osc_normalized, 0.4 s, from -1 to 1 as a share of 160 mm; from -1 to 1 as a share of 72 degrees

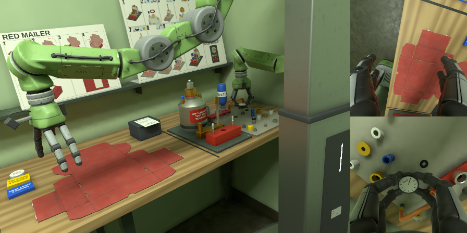R 429 -105 51, 0 0 -100, 46 89 0, 19, tips 20 -18 145, 18 18 145, -18 17 145, -18 -18 145. L 73 763 179, 0 0 -100, 92 40 0, 126, tips 18 74 147, 18 -74 147, -18 -74 147, -18 74 147. Base. Camera -633 701 458, 88 -35 -31, -41 -91 -12

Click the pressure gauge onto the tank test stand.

[-0.129, 0.432, 0.427, -0.001, -0.003, -0.007, 0.93, 0.000, 0.000, 0.000, 0.000, 0.000, 0.000, 0.000, 0.000, 0.000, 0.000, 0.000, 0.000, 0.000, 0.000, 0.000, 0.000, 0.000, 0.000, -1.00, 0.000, 0.000, 0.000, 0.000, 0.000, 0.000, 0.000, 0.000, 0.000, 0.000, 0.000, 0.000, 0.000, 0.000, 0.000]
